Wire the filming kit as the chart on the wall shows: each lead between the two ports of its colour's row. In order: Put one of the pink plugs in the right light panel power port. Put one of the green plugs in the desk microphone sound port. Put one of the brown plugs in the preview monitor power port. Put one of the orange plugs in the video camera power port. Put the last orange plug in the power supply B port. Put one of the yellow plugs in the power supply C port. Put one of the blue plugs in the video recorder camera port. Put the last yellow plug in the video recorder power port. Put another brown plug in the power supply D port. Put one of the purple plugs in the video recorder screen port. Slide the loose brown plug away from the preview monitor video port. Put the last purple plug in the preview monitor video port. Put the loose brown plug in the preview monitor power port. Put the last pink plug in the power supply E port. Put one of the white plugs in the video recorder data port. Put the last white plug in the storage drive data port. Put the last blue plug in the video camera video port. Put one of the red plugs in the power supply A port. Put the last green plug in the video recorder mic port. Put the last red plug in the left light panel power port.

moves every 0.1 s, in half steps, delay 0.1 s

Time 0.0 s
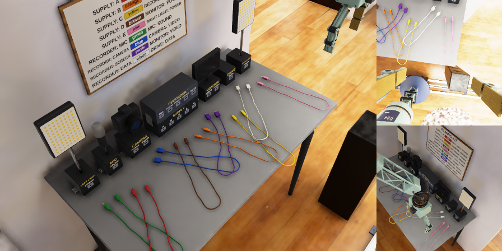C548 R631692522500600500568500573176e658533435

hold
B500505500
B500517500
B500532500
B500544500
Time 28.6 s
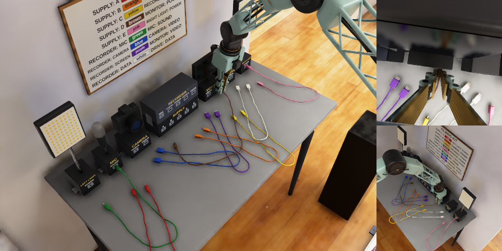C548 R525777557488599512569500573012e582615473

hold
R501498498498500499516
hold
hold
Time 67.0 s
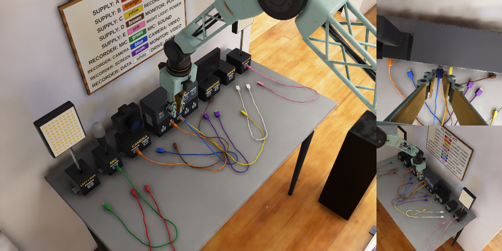C548 R475756501488599511568500573020e554595435

hold
R499500502
hold
hold
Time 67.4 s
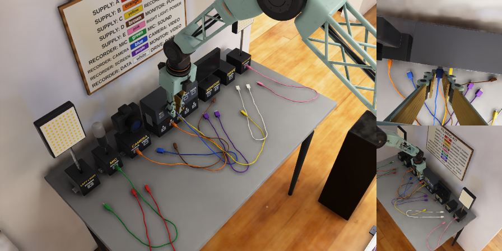C548 R475757502487599512568500573020e554595435

R492500506
R488500511
R486500514
R486500514
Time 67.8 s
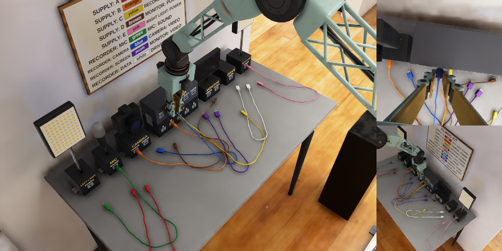C548 R474756502488599511568500573020e553596435

R489500509
hold
R493500505
R499500502
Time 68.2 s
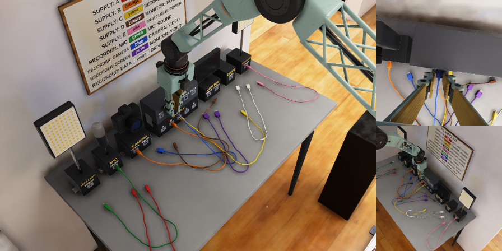C548 R474756503488599511569500573020e553597436

R500500500
R501498498
R501498498
hold
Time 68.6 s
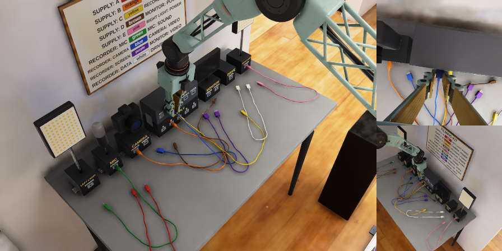C548 R474757503487599512569500573020e553596435

hold
R501498498500500500516
hold
hold
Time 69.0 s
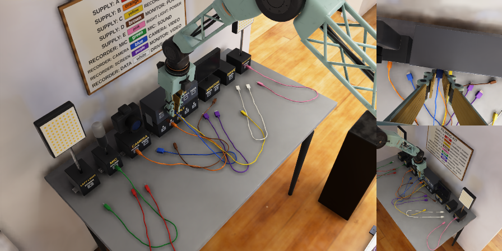C548 R474757503487598512569500573020e553596435

hold
hold
hold
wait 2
R515486489
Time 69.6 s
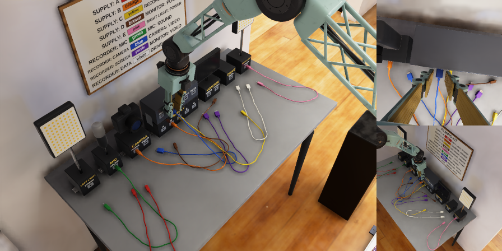C548 R474756502487598512568500573036e553596435

R533474483500500500492
R559480492500504500500
R582500509498508499500
R594518522498510499500
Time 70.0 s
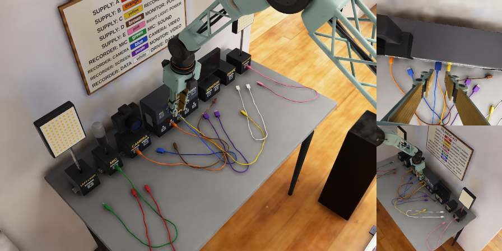C548 R481753500487598513569500572029e558589433

R593522529498510499500
R592530534498512499500
R592532534497512497500
R593528532500510497500
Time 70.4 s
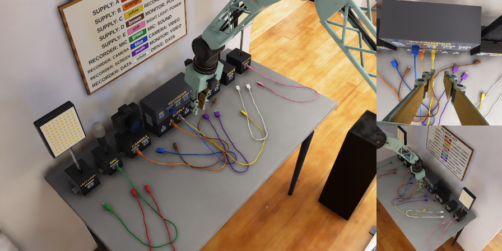C548 R501758506487598513575501566028e567585440

R593528532500510497500
R595530531500512497500
R593528532500512497500
R591530532500512497500
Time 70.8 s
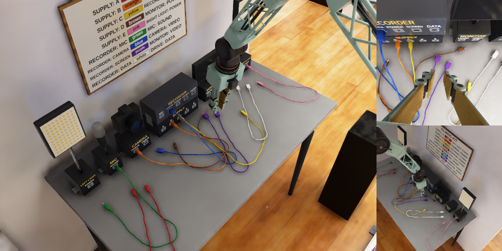C548 R522764513488598514580501560028e576585448

R593528532500512497500
R589528531501510498500
R580526526501508498500
R563520522500508497500
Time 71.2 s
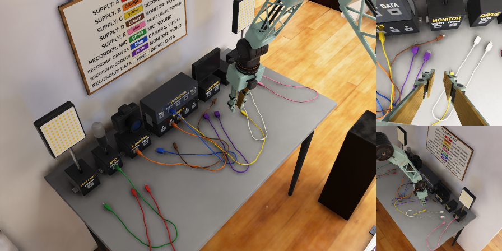C548 R542770520489598514585501553028e586587457

R542512515500506497500
R520506507
hold
hold
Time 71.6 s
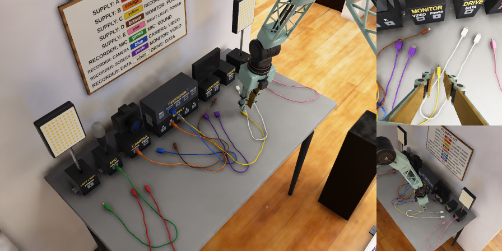C548 R552774524490598515587501550028e591588461

hold
R497520503501494498500
R495540503501486498500
R493548505500484500500
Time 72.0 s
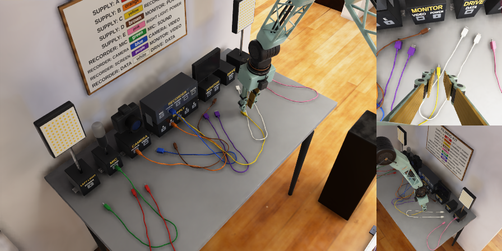C548 R552775524491598515586500551028e590589462

R496540502500486500500
R497522503
hold
R500498500
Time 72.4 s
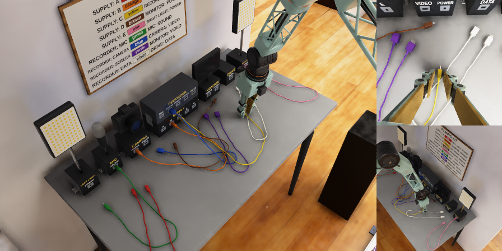C548 R551784525490599514581500559028e588596465

R500500500502500501472
hold
hold
hold
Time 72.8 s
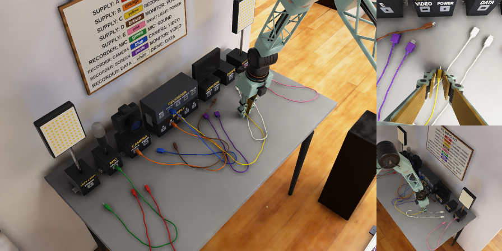C548 R551784525490598514581500559013e588596465

hold
hold
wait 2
R494478498
R484456494
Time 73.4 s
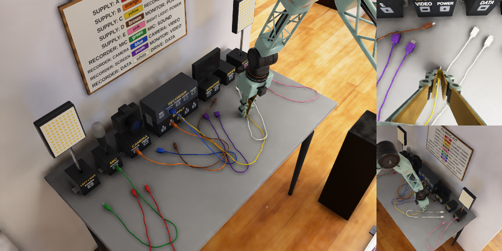C548 R551784525490598514581500559011e588596465

R455450485498496499500
R426460479498492499500
R407466473498492499500
R406468472500492500500
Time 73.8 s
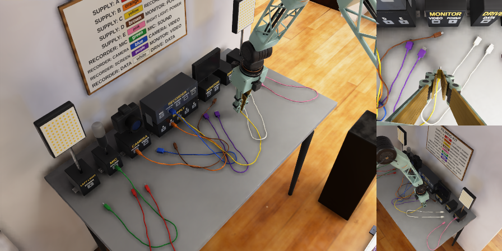C548 R541774522489598514579500561011e585590459

R406470472500492503500
R404470471500492503500
R404466471500492503500
R403468472500492503500
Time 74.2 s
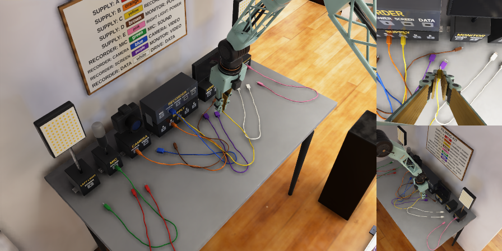C548 R521767516489599513575499566011e574589450

R406468472499492502500
R407468473499490502500
R410472476500492503500
R419476484500492503500
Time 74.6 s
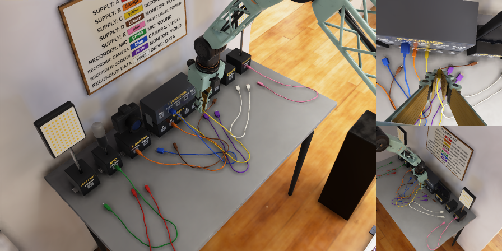C548 R500760510489599512571499571011e565590442

R439484495
R458492506
R479498509
hold
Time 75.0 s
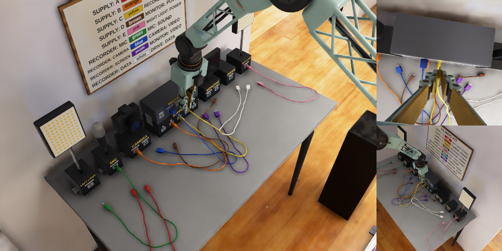C548 R485756508489599512568499573011e559593439

hold
hold
R497500503
R492500506
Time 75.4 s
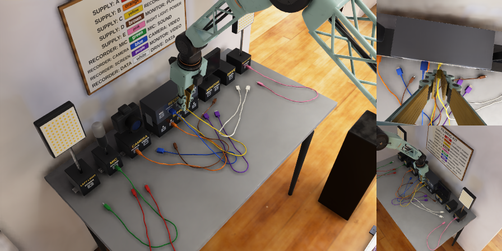C548 R485756509487598512568500573011e559593439

R489500509
R488500511
R494500508502500501500
R496500505
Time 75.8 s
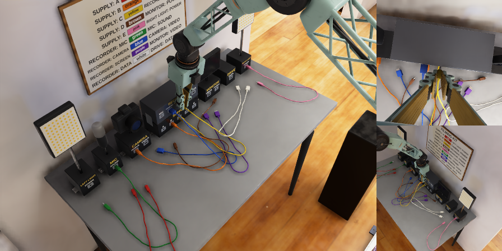C548 R483756511488599511568500573011e558595440

hold
hold
R491500508
R487500512
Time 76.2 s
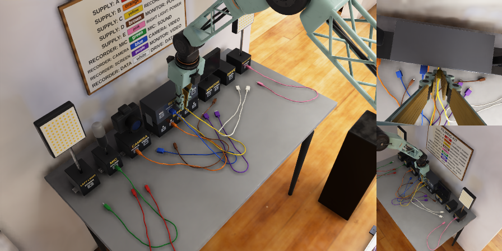C548 R483756511488599512568500573011e558595440

R486500514
R484500515
hold
hold
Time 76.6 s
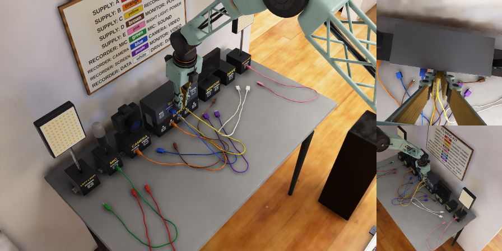C548 R481756512489599511568500573011e557597441

R493500505
R497500503
R500500500
R501500498
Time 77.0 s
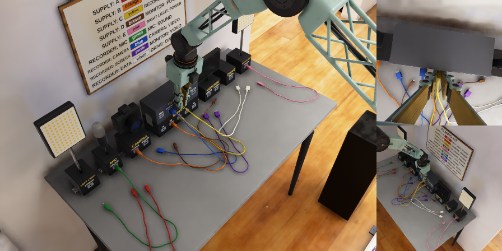C548 R481756512488599512568500573011e558596441

hold
hold
R501500498500500500516
hold
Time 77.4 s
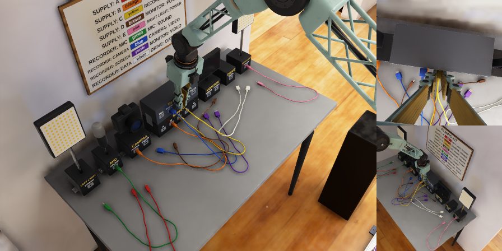C548 R481756512487598513568500573011e558596440

hold
hold
hold
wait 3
R514490486
